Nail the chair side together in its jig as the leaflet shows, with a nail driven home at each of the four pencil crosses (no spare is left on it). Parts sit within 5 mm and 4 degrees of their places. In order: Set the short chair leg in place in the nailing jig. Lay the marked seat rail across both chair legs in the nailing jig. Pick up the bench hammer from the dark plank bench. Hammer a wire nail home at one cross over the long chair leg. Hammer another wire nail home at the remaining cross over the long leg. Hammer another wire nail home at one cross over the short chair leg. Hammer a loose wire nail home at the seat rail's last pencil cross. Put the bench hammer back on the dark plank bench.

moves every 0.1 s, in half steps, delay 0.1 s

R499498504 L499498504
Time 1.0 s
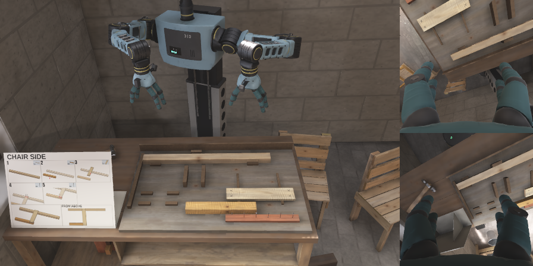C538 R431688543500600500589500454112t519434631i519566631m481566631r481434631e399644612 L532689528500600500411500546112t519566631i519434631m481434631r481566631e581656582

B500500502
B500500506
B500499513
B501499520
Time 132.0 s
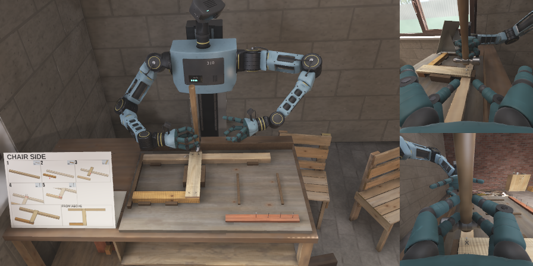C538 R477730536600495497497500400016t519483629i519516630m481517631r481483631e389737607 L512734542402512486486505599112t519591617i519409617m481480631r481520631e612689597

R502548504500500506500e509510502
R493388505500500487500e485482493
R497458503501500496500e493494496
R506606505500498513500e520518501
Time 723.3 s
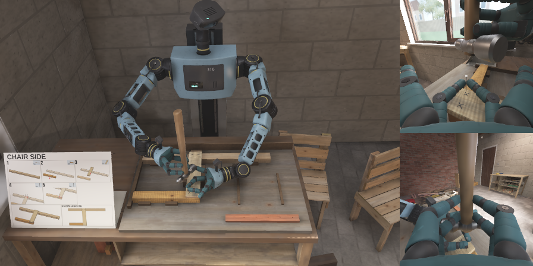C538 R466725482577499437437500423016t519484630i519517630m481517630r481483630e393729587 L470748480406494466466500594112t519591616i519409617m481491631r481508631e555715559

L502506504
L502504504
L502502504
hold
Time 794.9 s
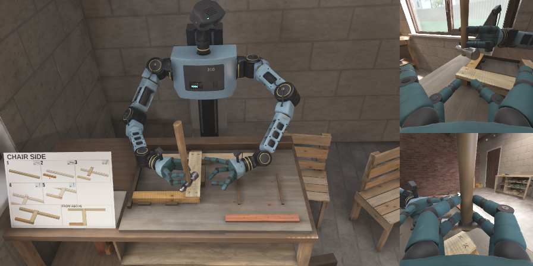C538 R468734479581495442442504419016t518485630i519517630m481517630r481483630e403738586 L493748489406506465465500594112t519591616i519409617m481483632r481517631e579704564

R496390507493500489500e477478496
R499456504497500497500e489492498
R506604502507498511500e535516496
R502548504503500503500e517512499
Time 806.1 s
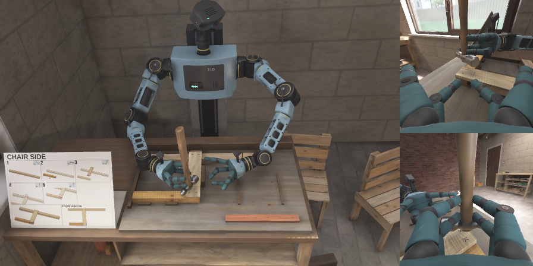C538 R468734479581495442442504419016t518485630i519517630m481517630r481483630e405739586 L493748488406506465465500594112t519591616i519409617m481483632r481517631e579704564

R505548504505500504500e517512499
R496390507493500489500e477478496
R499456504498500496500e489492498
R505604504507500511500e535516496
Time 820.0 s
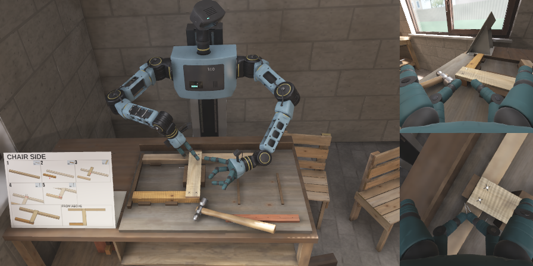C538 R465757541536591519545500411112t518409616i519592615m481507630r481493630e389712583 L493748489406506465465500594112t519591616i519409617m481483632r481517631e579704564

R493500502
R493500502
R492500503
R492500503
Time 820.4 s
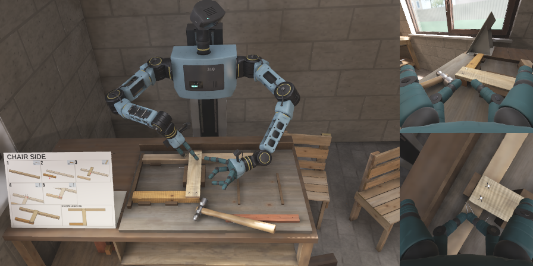C538 R464757541536591519545500411112t518409616i519592615m481507630r481493630e389712583 L493748489406506465465500594112t519591616i519409617m481483632r481517631e579704564

R490500502m500496499
R490500502m500495498
R489500504
R489500504m500497499
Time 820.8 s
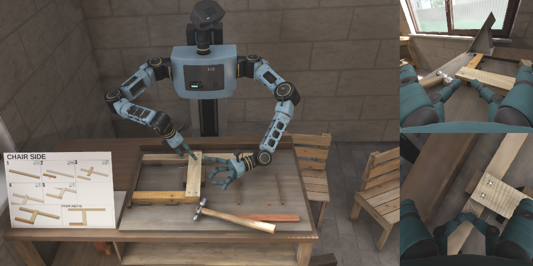C538 R462757541536591519545500411112t518409616i519592615m481506630r481493630e387712584 L493748489406506465465500594112t519591616i519409617m481483632r481517631e579704564

R487500502m500498499
R490500502
R493500502
R496500502
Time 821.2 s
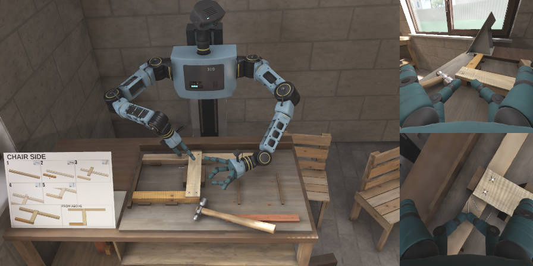C538 R461757541536591519545500411112t518409616i519592615m481507630r481493630e386711585 L493748489406506465465500594112t519591616i519409617m481483632r481517631e579704564

hold
hold
hold
hold
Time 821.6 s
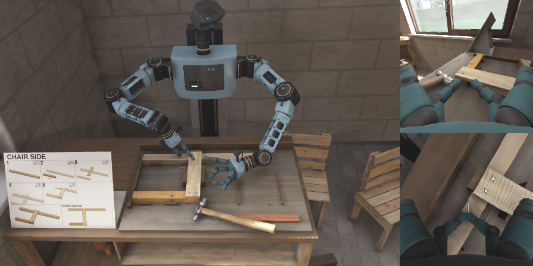C538 R460757541536591519545500411112t518409616i519592615m481507630r481493630e386711585 L493748489406506465465500594112t519591616i519409617m481483632r481517631e579704564

R500498503
R500496503500498500500
R502494501500496500500
R503492500500494500500
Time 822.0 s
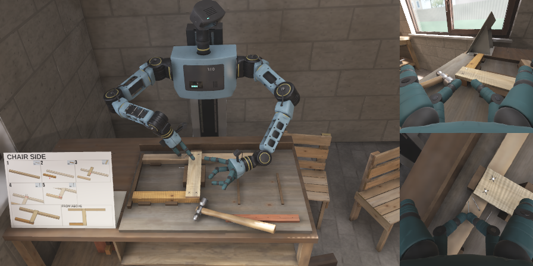C538 R460757541536591519546500411112t518409616i519592615m481507630r481493630e386711585 L493748489406506465465500594112t519591616i519409617m481483632r481517631e579704564

R506492500500492500500
R506494500500492500500
R504496501
hold
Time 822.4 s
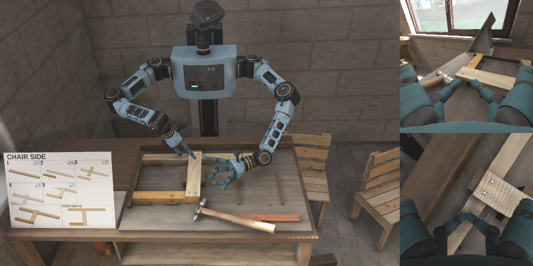C538 R461756541535591521550500413112t518409616i519592615m481507630r481493630e388711584 L493748489406506465465500594112t519591616i519409617m481483632r481517631e579704564

R500498503500498500500
hold
hold
Rm500500501r500501500
hold
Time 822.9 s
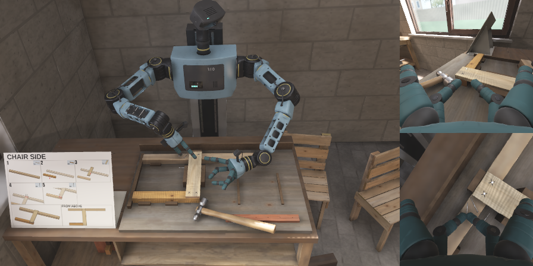C538 R461755541535591521551501414112t518409616i519592615m481507631r481493630e388711584 L493748489406506465465500594112t519591616i519409617m481483632r481517631e579704564

Rm500499500
Rr500501500
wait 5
R499500502
R499502502
R499504502e501496498
R500504503e501496498
R502504501e501498498
R502504501
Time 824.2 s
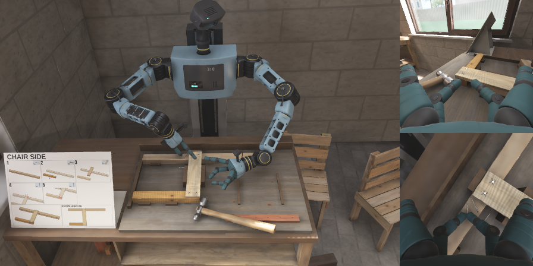C538 R461756541535591521551501414112t518409616i519592615m481507630r481493630e388711584 L493748489406506465465500594112t519591616i519409617m481483632r481517631e579704564

hold
R499500502
R497500503498496499500
R497500503498490499500
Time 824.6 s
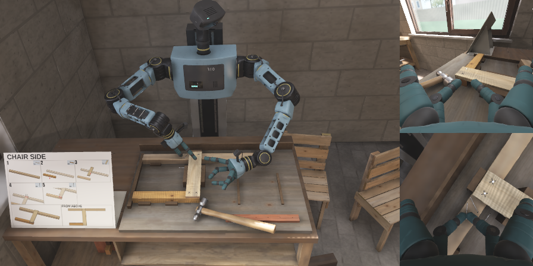C538 R461757541535591521551500414112t518409616i519592615m481507630r481493630e388711584 L493748489406506465465500594112t519591616i519409617m481483632r481517631e579704564

R499500504500486500500
R500500503500482500500
R500500503500480500500m500497499
R499500504500480500500
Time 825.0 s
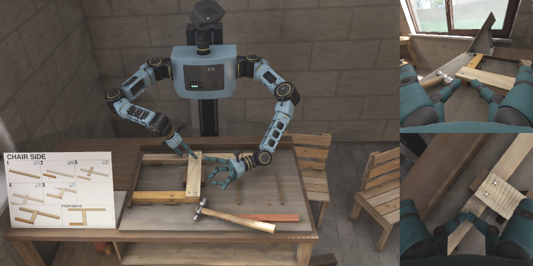C538 R461757541533591524559500419112t518409616i519592615m481507630r481493630e389711583 L493748489406506465465500594112t519591616i519409617m481483632r481517631e579704564

R497500503500480500500m500499500r500502500
R497500503500480500500r500503499
R499500504500480500500r500502500
R499500504499480502500r500502499
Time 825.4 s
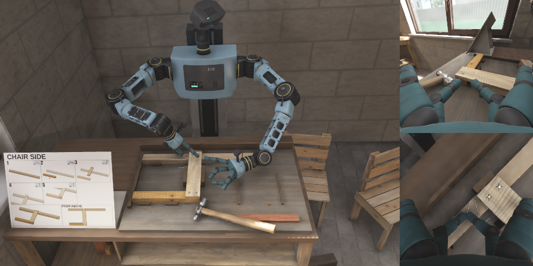C538 R460757542530591528568500427112t518409616i519592615m481507630r481493630e391711581 L493748489406506465465500594112t519591616i519409617m481483632r481517631e579704564

R499500504499480502500r500501499
R500500503500480500500m500498499
R500500503500480500500r500501500
R497500503500480500500m500497498r500501500
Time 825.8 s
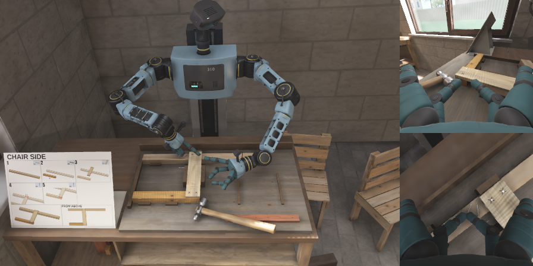C538 R460757542526591531576500435112t518409616i519592615m481507630r481493630e392711580 L493748489406506465465500594112t519591616i519409617m481483632r481517631e579704564

R497500503500480500500m500499499
R497500503500482500500m500499500
R497500503500482500500r500502499
R497500503500482500500m500499500
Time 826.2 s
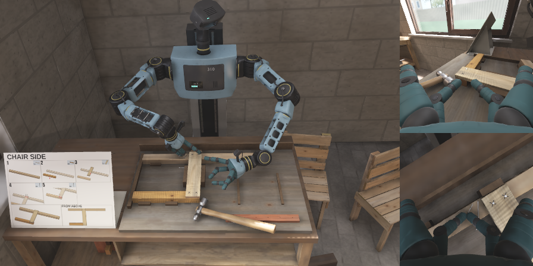C538 R460757542522591535584500446112t518409616i519592615m481507630r481493630e395711579 L493748489406506465465500594112t519591616i519409617m481483632r481517631e579704564

R497500503500480500500
R499500504500480500500m500498499
R498500506500482500500m500497499r500501500
R498500506500482500500
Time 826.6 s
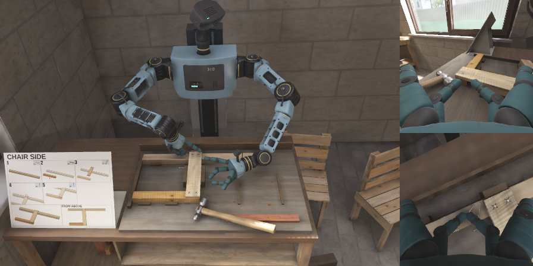C538 R459757542518591537590500456112t518409616i519592615m481507630r481493630e396711577 L493748489406506465465500594112t519591616i519409617m481483632r481517631e579704564

R496500505500482500500m500499500
R497500503500480500500e513494490
R497500503500482500500
R497500503500482500500
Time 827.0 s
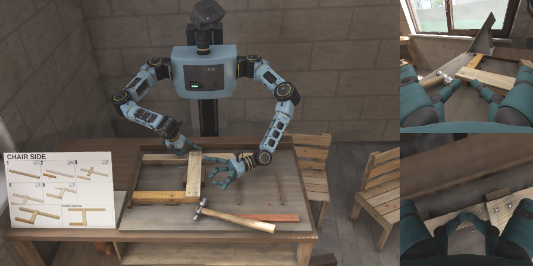C538 R459757543514591539594500466112t518409616i519592615m481507630r481493630e398710577 L493748489406506465465500594112t519591616i519409617m481483632r481517631e579704564

R497500503500482500500r500502499
R497500503500480500500
R499500504500482500500m500498498r500501499
R498500506500486500500m500497498
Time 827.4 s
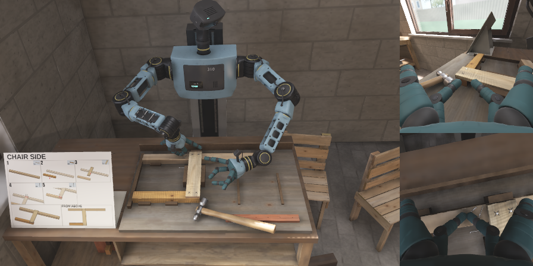C538 R458757543510591540597500477112t518409616i519592615m481507631r481493630e399710576 L493748489406506465465500594112t519591616i519409617m481483632r481517631e579704564

R499500504500492500500m500498499
Rm500499500
Rr500501500
hold
